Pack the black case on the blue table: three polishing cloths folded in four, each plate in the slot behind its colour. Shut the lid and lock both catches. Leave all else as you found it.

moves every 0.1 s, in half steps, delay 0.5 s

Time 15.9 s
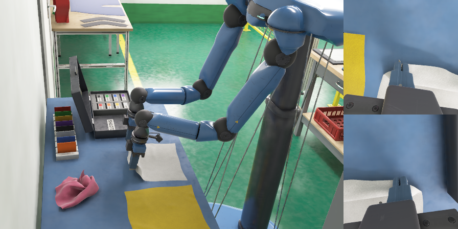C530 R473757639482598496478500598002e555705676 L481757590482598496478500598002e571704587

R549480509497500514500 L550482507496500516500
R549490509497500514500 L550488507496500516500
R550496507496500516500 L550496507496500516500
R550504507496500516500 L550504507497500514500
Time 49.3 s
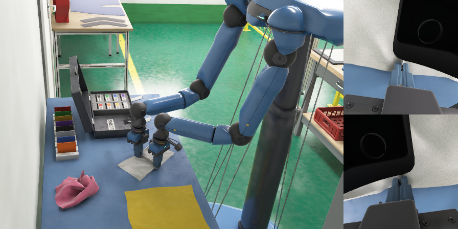C530 R484771628504600497439500421005e550702671 L505771611495600503561500579002e586708589

R500504502500500500506
hold
hold
hold
hold
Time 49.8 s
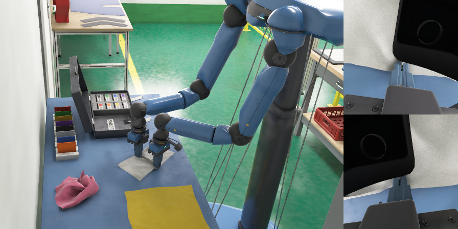C530 R484771628504600497439500421002e550703671 L505771611495600503561500579002e586708589

R500502502502500498492 L502504500500500498497
L502502500
R500498500500500500500 L500498498
R500492500 L500492498500500500500
R500480500 L502480500
R500468500498500498500 L502470500500500502500
R500460500 L502462500502500502500
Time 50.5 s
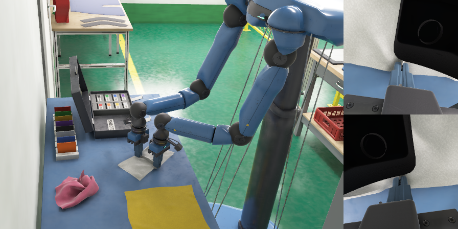C530 R484771628504600497439500421002e550702670 L506771611495600503561500579002e586708589

R500458500498500498500 L500458500
R500466500 L500464500502500500500
R500476500 L500476500
R500488500 L500488500
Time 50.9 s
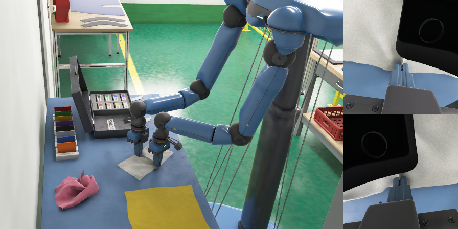C530 R484769628504600497439500421002e550703671 L506769611495600504561500579002e586708589

R500496500
hold
hold
R500488500496500499500 L502488500497500503500
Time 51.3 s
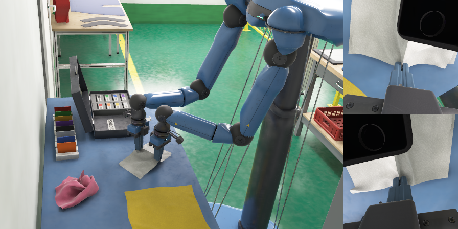C530 R484761628506600496439500421002e550703671 L506760611494600505561500579002e587708589

R500472500492500500500 L502472500496500507500
R500458502491500504500 L502460500496500509500
R502452500489500504500 L502452500493500511500
R500448500487500503500 L502448500493500511500
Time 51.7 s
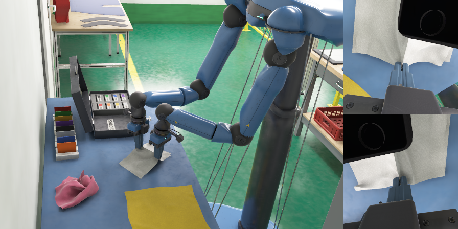C530 R484759628506600496439500421002e550703671 L506759611494600505561500579002e587708589

R500446500487500503500 L500446498493502511500
R502450502487504505500 L499450496491506510500
R501454504486510507500 L497454495490510510500
R503454505488514509500 L495454495487512511500
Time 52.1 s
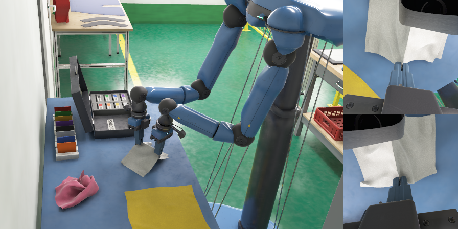C530 R484752628504599490439495421002e551703672 L506752611488599502561506579002e588709589

R505456507488516509500 L495456495487516511500
R504464509490518510500 L493464496487518511500
R502470509491520510500 L490470498490520510500
R500476510492522508500 L486476497492522508500
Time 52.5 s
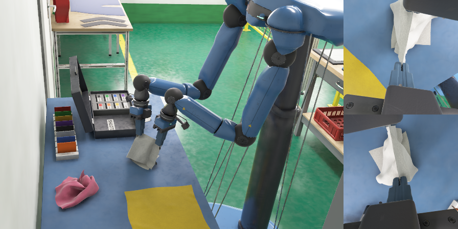C530 R485741628500598480438484424002e553704675 L506740611479598497563516576002e590709589

R499482512494524507500 L482482496494522507500
R499484512494524507500 L482484498494522507500
R499486512494522507500 L482484500494524507500
R501484513496522507500 L482484500496524507500
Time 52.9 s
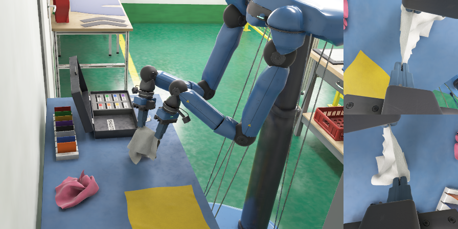C530 R486732630490595472430473434002e557706678 L504732610470595491570528566002e590709590

R501484513496524509500 L484484500496522509500
R502484511496524509500 L483482502496522509500
R502484511496522507500 L481482502496524507500
R500482510498522508500 L482484500496524507500
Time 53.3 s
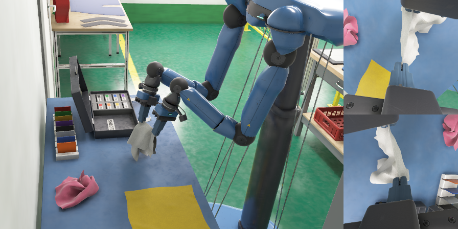C530 R485727632479593470421466449002e562708680 L500727609464593493578535551002e589709590

R502484511498522508500 L481484502498522510500
R503488507498520508500 L485486503498518508500
R501490504499514506500 L489490502499514506500
hold
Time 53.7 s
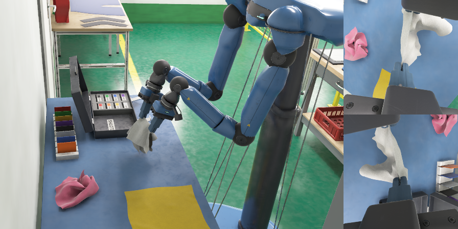C530 R486724635468590472416459465002e567709682 L496724610457590497584541536002e589709590

R502498502500502500500
R500500502
hold
R500500500
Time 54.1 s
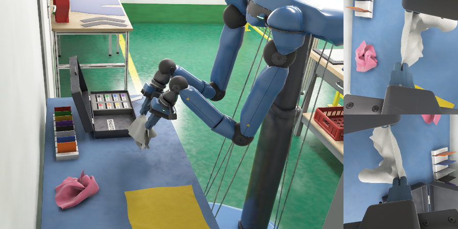C530 R486721637459588476414454479002e570710684 L492720610452588503586547521002e588709590

hold
hold
hold
hold
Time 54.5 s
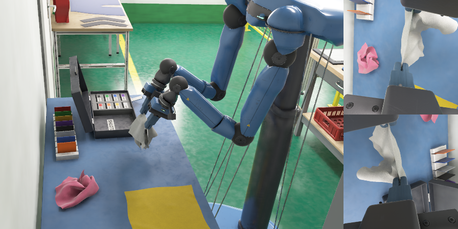C530 R486720637458588477414453480002e571710684 L492720610451587503586547520002e588709589

hold
hold
hold
hold
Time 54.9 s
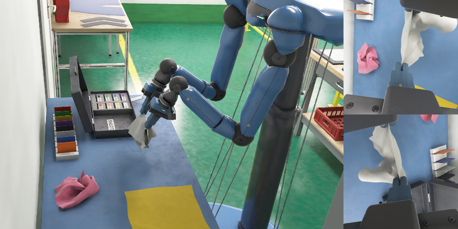C530 R486720637458588476414453480002e571710684 L492720610451587503586547520002e588709589

hold
hold
hold
R503502505500494500500 L507500504498494500500
R506504508500488500500 L518504510500488500500
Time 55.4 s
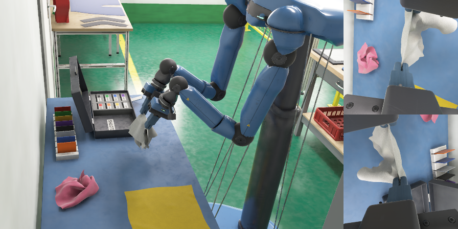C530 R486720637458588476414453480002e571710684 L492720610451587503586547520002e588709589

R508506510500482500500 L527508516500482498500
R509508512500476500500 L532508520500476498500
R511508513500474498500 L534508520500474498500
R511508513500474498500 L534510522500474498500
R509510512500474498500 L532510522500474498500
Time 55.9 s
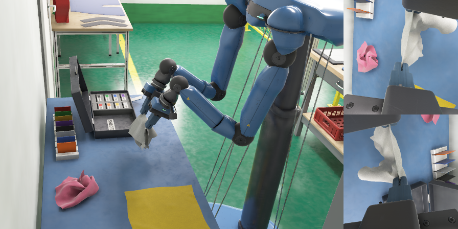C530 R486721637459588475414454477002e571710684 L493720611451587501585547523002e588709590

R510510510500474498500 L532510522500474498500
R512508511502474498500 L532510524500474498500
R512508511502474498500 L532510524500474498500
R512510509500474500500 L533508524502474498500
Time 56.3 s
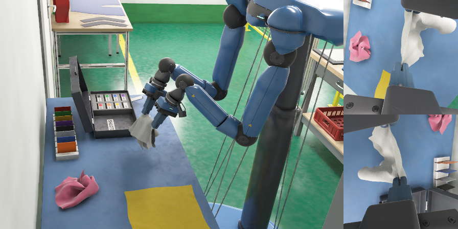C530 R489723640465588468420454462002e573710686 L500722615453588493580546538002e592709590

R511512507500476498500 L531512526502474498500
R507524504505476497500 L524524520503476497500
R500536500507476495500 L515536516508476494500
R497544497508476494500 L509544512510476492500
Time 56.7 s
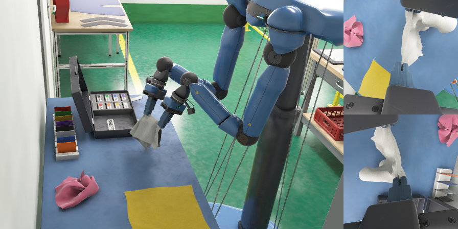C530 R491725642473589463428456446002e574710687 L507725620456588484571545554002e593709592

R495546495510478492500 L508546510510478492500
R491544488512484492500 L502544500510484492500
R486540478514488493500 L494542488512488491500
R480536469516494493500 L485538474513492489500
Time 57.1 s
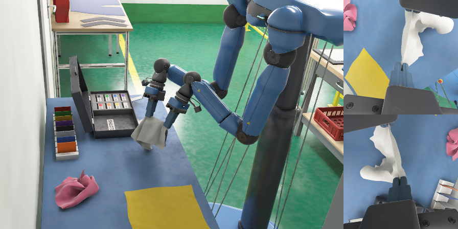C530 R493729644482590460439458432002e573710687 L513729625461589478560543568002e594709593

R477534464516500493500 L477534464513498489500
R476534462513500495500 L476534462512500491500
R476534462511500496500 L476534460510500492500
R476534462509500496500 L476536462510500494500
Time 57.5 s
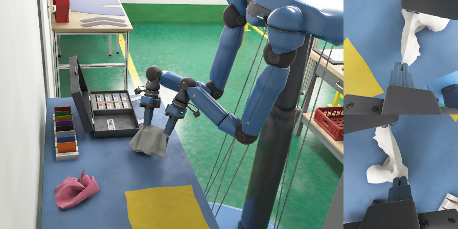C530 R491740642494594466448468421002e568709685 L514739627470593480552534579002e593709594

R476534462509502496500 L478534462508500494500
R477534464511502496500 L478534462508500494500
R476536464511500496500 L476534462508500494500
R476536462509500496500 L476536462508500494500
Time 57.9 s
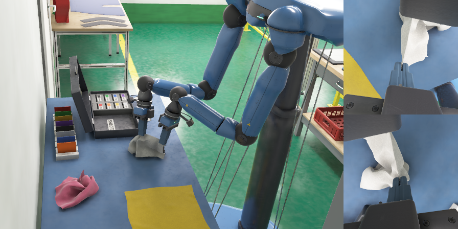C530 R486748633499597477448479417002e559707680 L509748619479597488552521583002e592709591

R476534462509500496500 L476536462510500494500
R476534462511500496500 L476534462510500494500
R478534462509500496500 L478532462508500494500
R480528471507500497500 L482528469506498493500
